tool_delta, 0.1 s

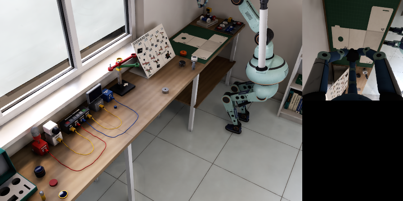R 435 983 2547, -2 100 3, 53 4 -85, 25, tips 0 -21 145, 18 10 145, -18 10 146. Base. Camera 1309, 0 63 78, 100 0 0

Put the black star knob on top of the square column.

R500500500500500500485t500523487i469486480m531482477 B501508500
